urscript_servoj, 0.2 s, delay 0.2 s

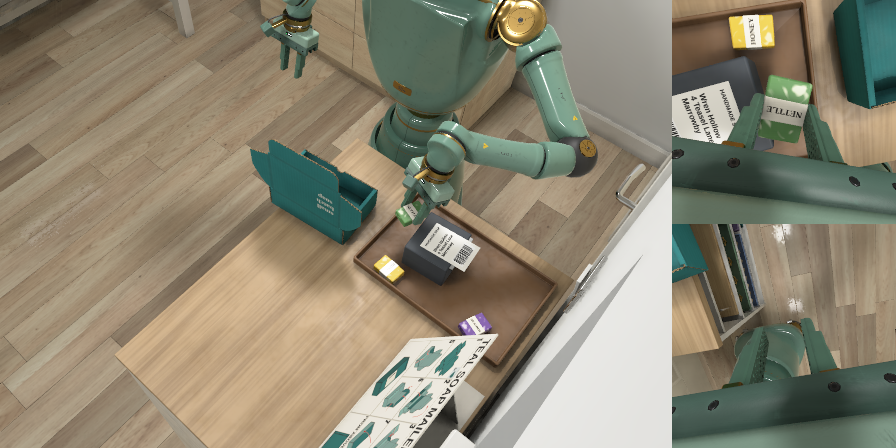R joints 114 56 -102 142 -127 100 55, 369 -203 979, 21 0 -98, 0 -100 0, 36. L joints 57 57 -47 118 100 -109 61, 490 268 922, 28 -11 -95, -39 -92 -1, 41. Torso joints 288. Base. Camera 1219 616 2061, -43 -34 -84, -64 77 2
servoj([1.9922, 0.9847, -1.7810, 2.4816, -2.2249, 1.7407, 0.9626]) # right
rq_move(172) # right
servoj([1.0013, 0.9869, -0.8236, 2.0577, 1.7397, -1.9005, 1.0725]) # left
rq_move(160) # left
set_torso([0.288])
set_base([0.000, 0.000, 0.0000])

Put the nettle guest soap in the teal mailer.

servoj([1.9915, 0.9859, -1.7807, 2.4818, -2.2245, 1.7394, 0.9623]) # right
servoj([1.1770, 0.6620, -1.0460, 1.9349, 1.6576, -2.0725, 1.6162]) # left
rq_move(179) # left
set_base([0.000, 0.000, -0.0001])
